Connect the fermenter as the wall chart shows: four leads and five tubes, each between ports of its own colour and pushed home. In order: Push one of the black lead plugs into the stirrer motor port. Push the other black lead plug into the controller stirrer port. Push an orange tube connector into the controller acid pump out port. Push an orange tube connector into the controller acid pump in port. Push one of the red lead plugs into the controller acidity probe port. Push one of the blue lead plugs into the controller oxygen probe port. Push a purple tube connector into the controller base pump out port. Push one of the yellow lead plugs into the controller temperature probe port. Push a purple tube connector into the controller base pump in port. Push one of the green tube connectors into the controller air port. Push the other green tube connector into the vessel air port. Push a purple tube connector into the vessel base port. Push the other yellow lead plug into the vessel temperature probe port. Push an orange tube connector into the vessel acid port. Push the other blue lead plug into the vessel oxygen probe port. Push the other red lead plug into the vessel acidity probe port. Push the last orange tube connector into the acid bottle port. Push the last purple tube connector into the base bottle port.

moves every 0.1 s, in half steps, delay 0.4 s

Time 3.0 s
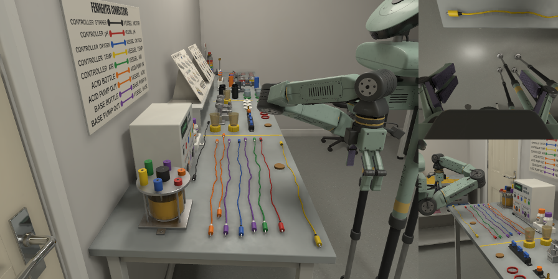C522 R597601413500600500509500600120e554565488

hold
B500503500
B500511500
B500521500
B500528500
B500530500
B500526500
B500518500
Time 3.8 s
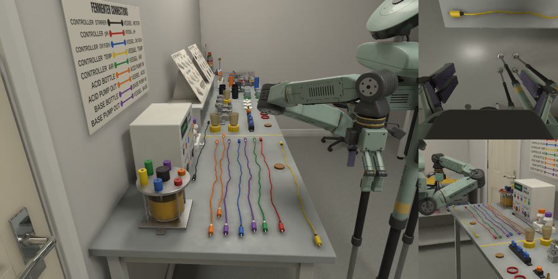C522 R597601410500600500509500600120e554565487

hold
hold
hold
hold
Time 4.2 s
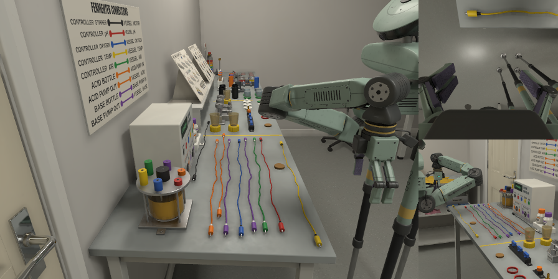C522 R596601398500600500509500600120e553565475

hold
hold
hold
hold
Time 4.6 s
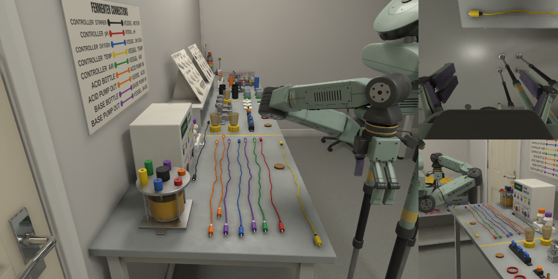C522 R596601398500600500509500600120e553565474

R506502499499500496500
R515504499500500492500e499500504
R523506497499500487500e501498506
R533506498498500483500e500498508
R542506496497502477500e500500510
R550506496497504470500e499500512
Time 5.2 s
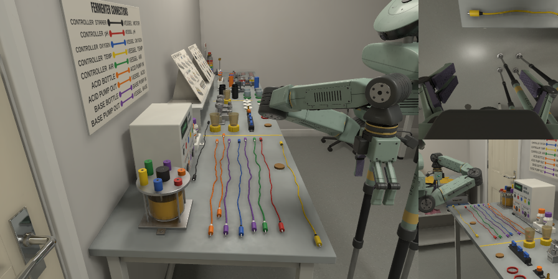C522 R596601398501600500509500600120e553565474

R559502496496506466500e498502516
R565498493495508460500e498504518
R572492491496510456500e500502518
R577482488496514450500e499504520
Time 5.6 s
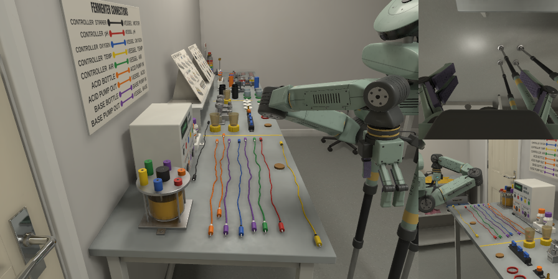C522 R603602397513599499509500600120e553565475

R578470482497518446500e499502522
R574460477498524442500e498504524
R568450467498530440500e500502527
R555440458499536436500e499506531
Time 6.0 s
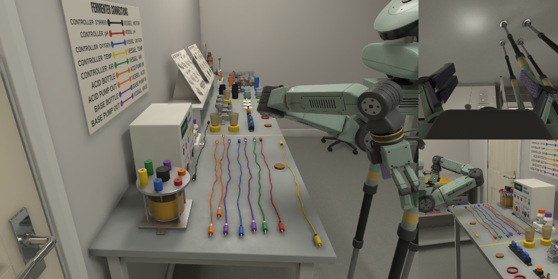C522 R618602395542591494516499599120e553565479

R539432448499542434500e501504531
R517428436502550433500e500508535
R493424426504558431500e502506535
R464432417508562432500e500508535
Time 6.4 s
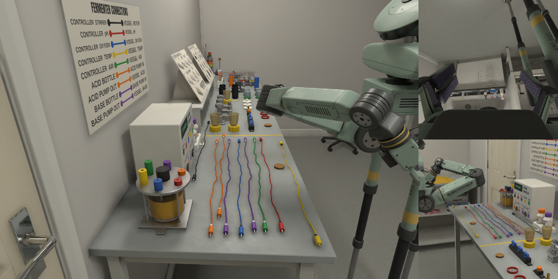C522 R631594391569571484529493595120e553564482

R434444414514568435500e502508535
R406462411518574434500e502508535
R378486419523578438500e503508538
R354514430529582441500e506504536
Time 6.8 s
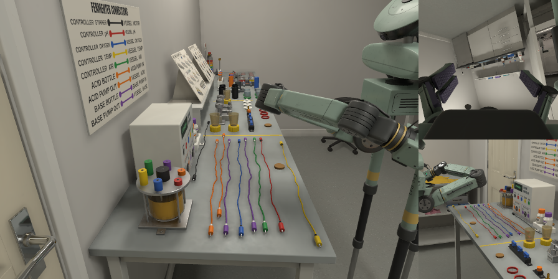C522 R636580379584536459551473581120e554564488

R340532447533584442500e508500537
R347538469535578449500e511492531
R367532487536568455500e512482526
R403518501530556462500e515476516
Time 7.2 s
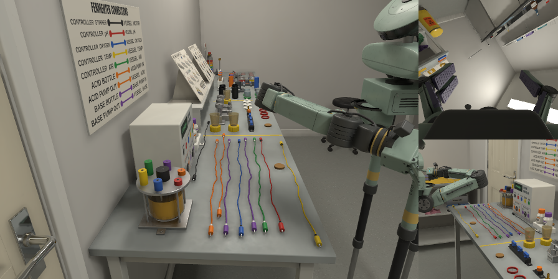C522 R619572361564509424564438546120e554565495

R425508511529550466500e518470512
R433508521531546466500e520468513
R419520536537550468500e521468517
R381540566542562469500e523474526
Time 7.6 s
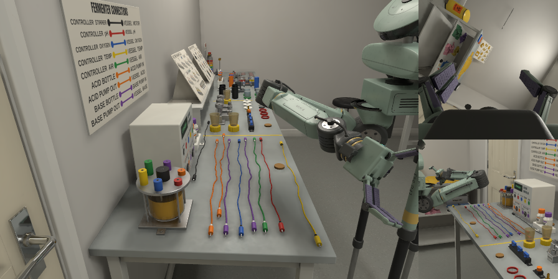C522 R589578354521515403547412497120e557563501

R344554600542570471500e525484543
R324556632540576473500e524496555
R324552659536580470500e524506561
R341544680530580468500e525516568
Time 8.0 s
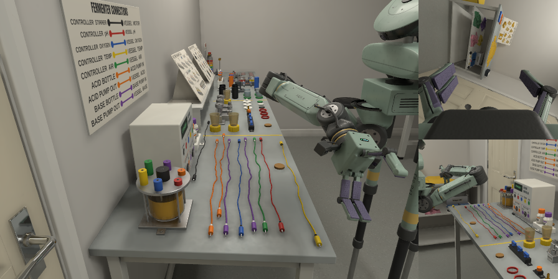C522 R573581358493535406518408465120e560557504

R368538688523576466500e526524570
R393532694519574465500e528528571
R421530693517570465500e530528565
R446526682514564466500e531526559
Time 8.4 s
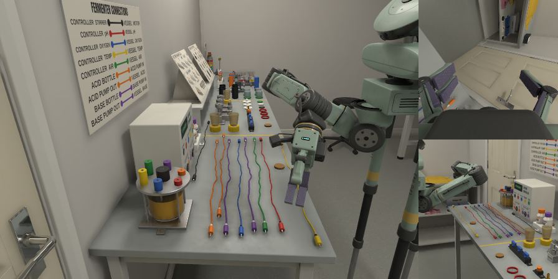C522 R540592383461563433474422442120e565556515

R465524669512558468500e530526553
R483520654509552469500e531524549
R495516639509546473500e529522542
R505514625508540475500e528520538
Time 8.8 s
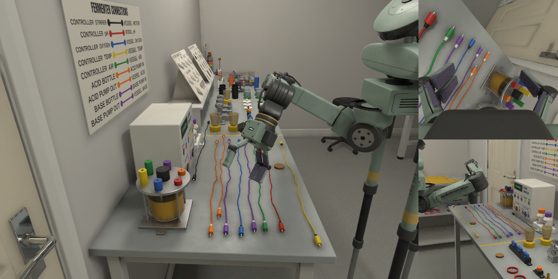C522 R516600427454583469426445461120e573564533

R510512605508534477500e524514528
R511510589507528481500e521514524
R510506568506522485500e516512518
R510504554503518488500
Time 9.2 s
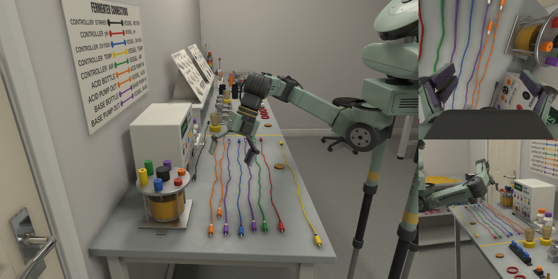C522 R514603455464592486409462485120e578568541

R508504535502512492500
R504502519
R501500506502502499500
hold
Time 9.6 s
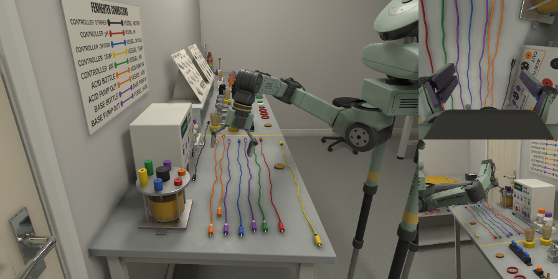C522 R516605473475597496403475502120e582571546

hold
R472504504500500500460
R443506505500500500460
R416510506500500500460
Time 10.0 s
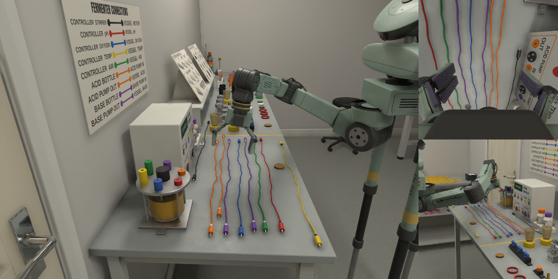C522 R518605478479598498403479508120e584571548

R402512507500500500460e454506460
R395516510500500500460e453506456
R395522510500500502460e454510454
R422540506501500502460
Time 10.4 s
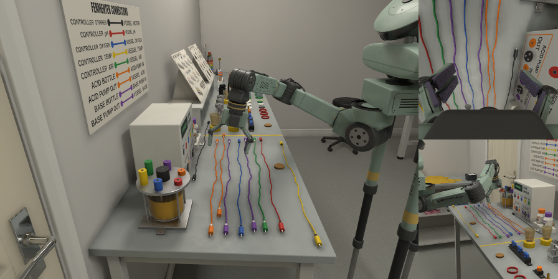C522 R512606479479598498402479508117e581572546

R454556503501500502460
R476564505500500502460
R487560503500500500460
R496536501500502500463
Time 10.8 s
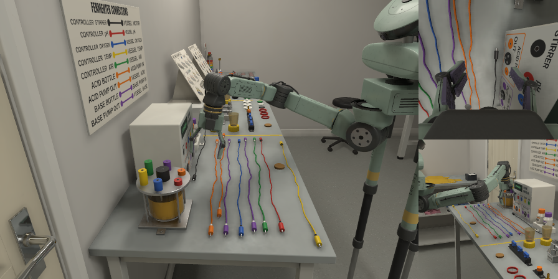C522 R492609481481598498402481508084e571574537

hold
hold
hold
R500498500
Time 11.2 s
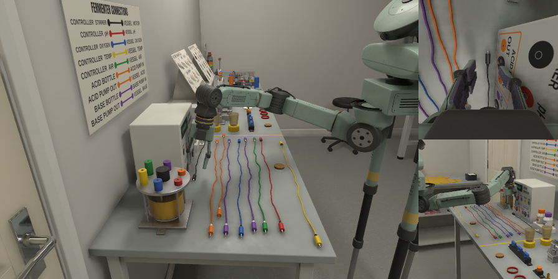C522 R486618481478598498403478507046e569580536

hold
hold
hold
R491512502496498501500
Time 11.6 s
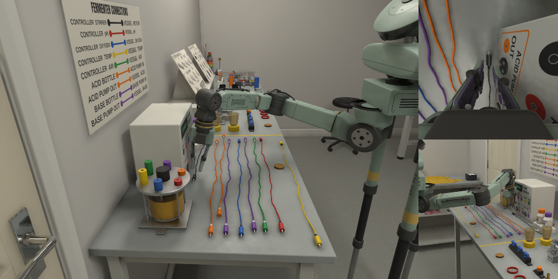C522 R486621481479598498402479508018e569581536

R485524504494498501500e501512504
R486532505
R496530501
R500528500
R500524500
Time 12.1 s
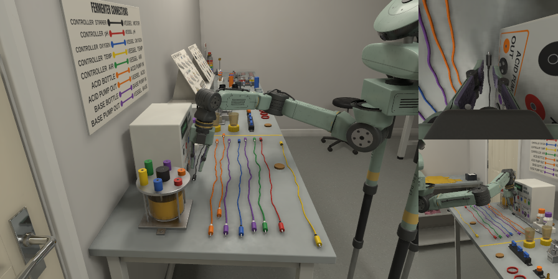C522 R485622481479598497402479508018e569582536

R500516500
R500510500
R500506500
R500506500500500500482
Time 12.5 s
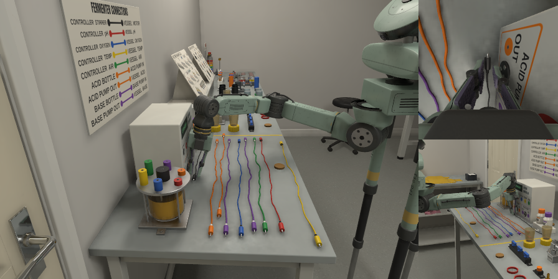C522 R484628482479598495402480508018e569585537

hold
hold
hold
hold
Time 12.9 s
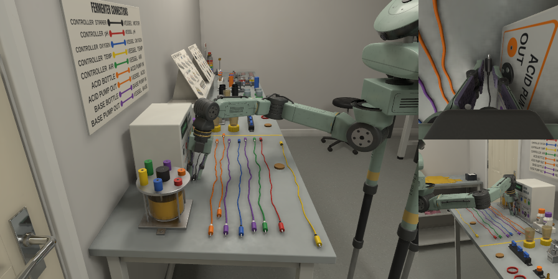C522 R484630482479598495402479508017e569586537

hold
hold
hold
R500478498
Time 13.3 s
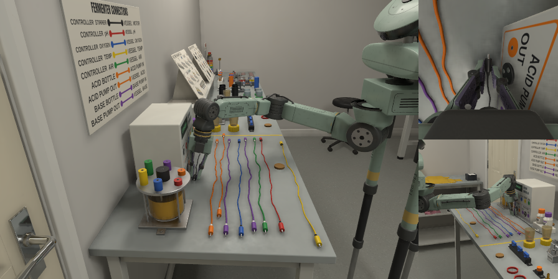C522 R484630482479598495402480508013e569586537

R506452493500498502500
R529436474503490511500e516462510
R554438455507480520500
R567446442515466530500
R570454439520458536500
R568460440525456541500
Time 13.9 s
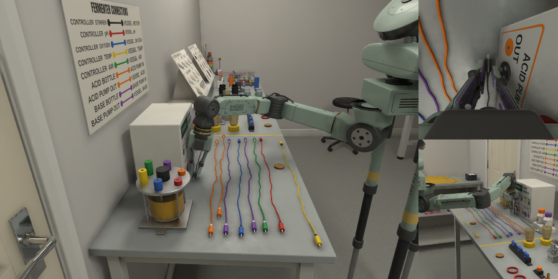C522 R485624481478597495403478507013e570582538

R563464443529456542500e529462515
R556464446533458541500e522454503
R548464446536460539500e513450491
R538460443540462540500e493466478
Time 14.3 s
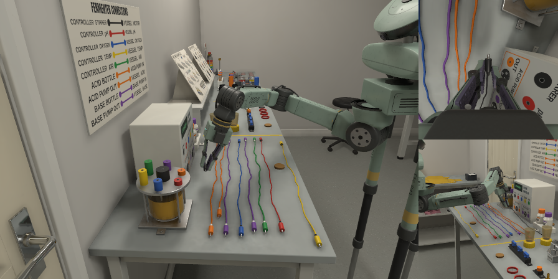C522 R496615471460592498410460484013e575577542

R529458441542466539500e473482467
R513456437544470539500e456496452
R497454437546474540500e456482442
R480452438550476541500e454482433
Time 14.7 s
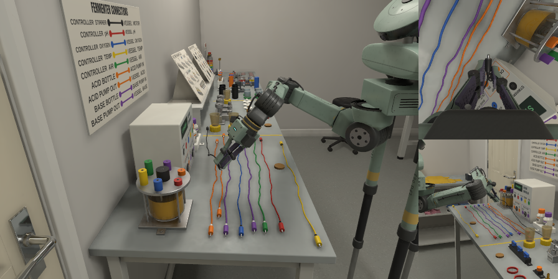C522 R508607459435576502434445449013e579568543

R465450440552478539500e457488432
R451452441552482539500e459494432
R440452442552486539500e458504434
R425452443553490537500e456518434
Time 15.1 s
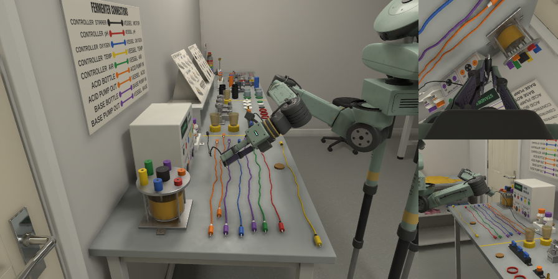C522 R512598447416553505464451421013e572565534

R415458444548494532500e459526439
R404472456534496523500e469530451
R398488471518498512500e477526466
R406506490507498506500
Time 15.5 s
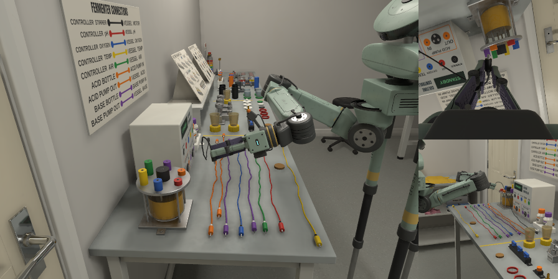C522 R502588435404525508486478404013e564563519

R417514503
R435518507
R451514509
R474510506
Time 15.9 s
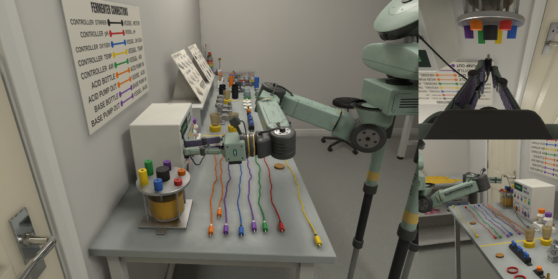C522 R483582425401507510490501401013e557569508

hold
hold
hold
hold
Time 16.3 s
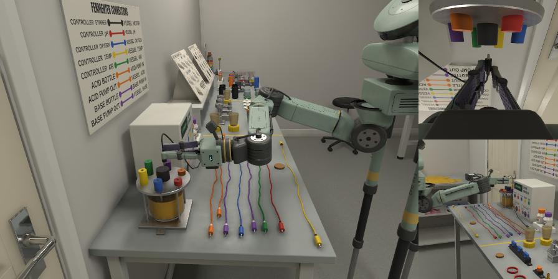C522 R469584426401505510490502400013e555572506

hold
R498502500
R498506501502500500500
R498512501
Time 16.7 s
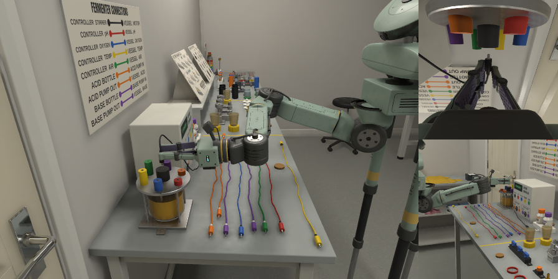C522 R468585426401506509491501400013e555573507

R500512502
R500512500
R500512500
R500512500
R500512500
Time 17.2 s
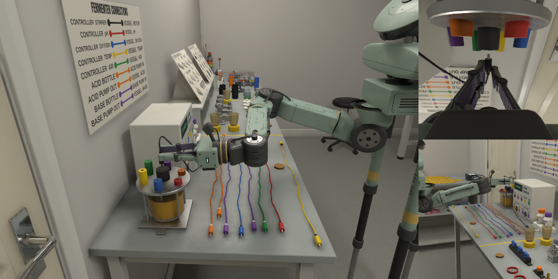C522 R468586426401506509491502400013e554574507

R500516500
R500518500
R498520500
R498522500
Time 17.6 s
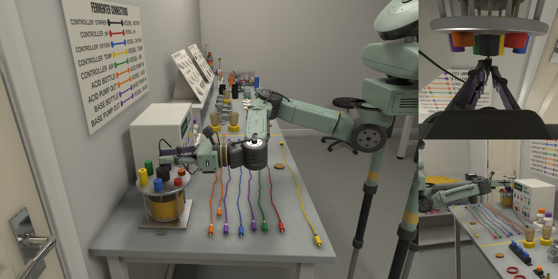C522 R468588426401505510491502400013e554574507

R498526500
R498530500
R498530500
R498530500
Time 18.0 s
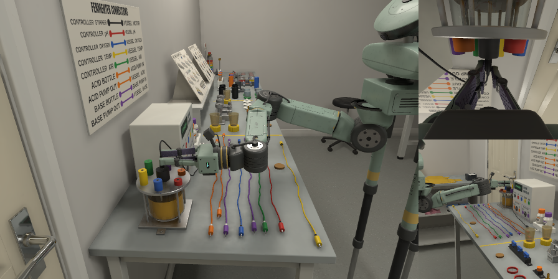C522 R468589426401504509491502400013e554575507

R498534500
R498504500500500498500
R498500500501500496500
R498500500499500496500
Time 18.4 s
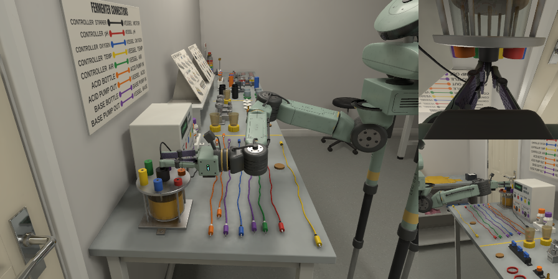C522 R468590426400502509491502400013e554577506

hold
hold
hold
R500500500500500498511
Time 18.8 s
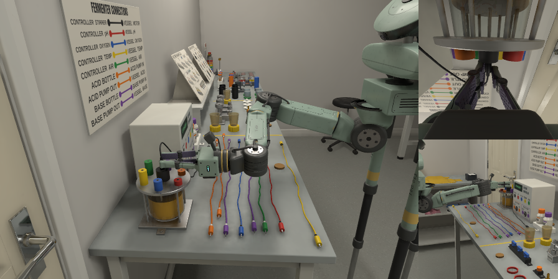C522 R468591426401503510490502400013e554576506

hold
hold
hold
hold
hold
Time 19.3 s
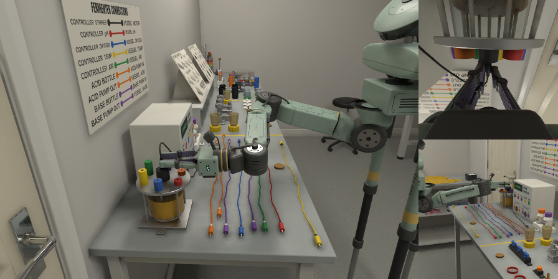C522 R468591426401504510490502400013e554576506

R508500500
R540496497
R576492494499500496500
R608490489497498485500
R622492488496494472500
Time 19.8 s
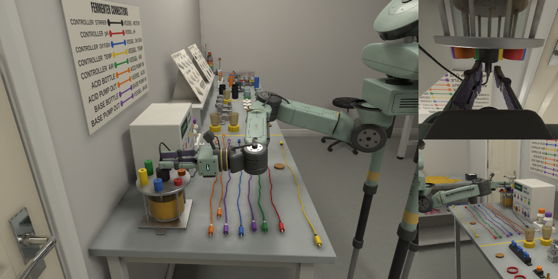C522 R468591426401505510490502400024e554576506

R633498487496494458500e511478513
R635510485496494448500e505486503
R630532480496494441500e497496489
R619552492495496437500e500492498
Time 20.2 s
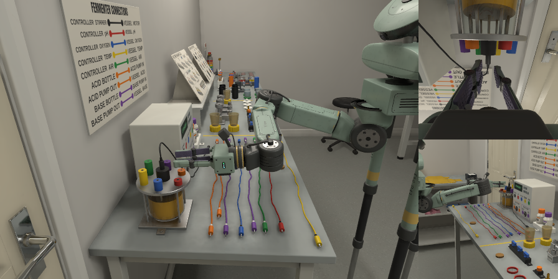C522 R485590425401511508492502400024e556573510

R601558533489500434500e519490540
R576548576483508434500e536502581
R550530600469524439500e551506603
R530516606458542445500e558514602
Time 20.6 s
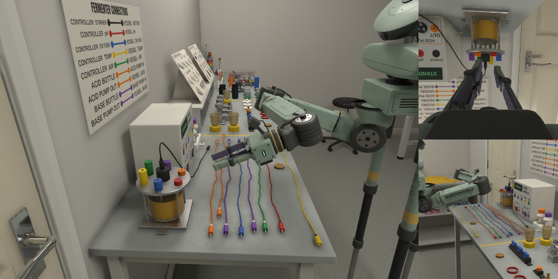C522 R508592422409541503497500400024e556572510

R518508603453560449500e563506596
R511504597449574455500e559512580
R507500592452584460500e549516561
R502502587457590465500e541528553
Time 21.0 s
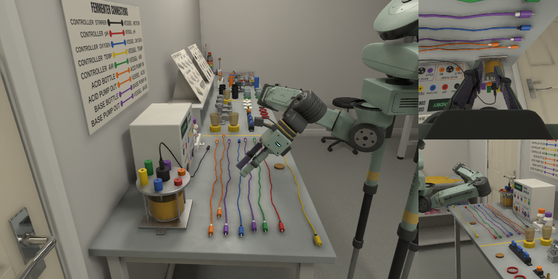C522 R525602434435576499490490401024e563571523

R496502583460594472500e541520545
R493504579464596479500e543516543
R490502576467598484500e544510539
R486504577468604486500e545504536
